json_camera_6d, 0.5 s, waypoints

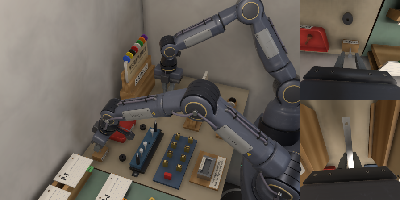R 79 -36 1315, 3 75 66, 92 23 -31, 17. L -193 172 1168, -33 60 73, -39 62 -68, 32. Base. Camera 962, -3 -75 -66
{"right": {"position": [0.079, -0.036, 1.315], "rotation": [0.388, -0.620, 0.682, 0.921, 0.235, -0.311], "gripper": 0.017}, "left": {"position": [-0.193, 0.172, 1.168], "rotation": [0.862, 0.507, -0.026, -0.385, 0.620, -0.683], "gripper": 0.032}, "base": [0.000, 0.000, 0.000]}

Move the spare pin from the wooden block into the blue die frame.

{"right": {"position": [0.079, -0.037, 1.315], "rotation": [0.389, -0.620, 0.681, 0.921, 0.236, -0.311], "gripper": 0.000}, "left": {"position": [-0.193, 0.172, 1.168], "rotation": [0.861, 0.508, -0.025, -0.386, 0.620, -0.683], "gripper": 0.000}, "base": [0.000, 0.000, 0.000]}
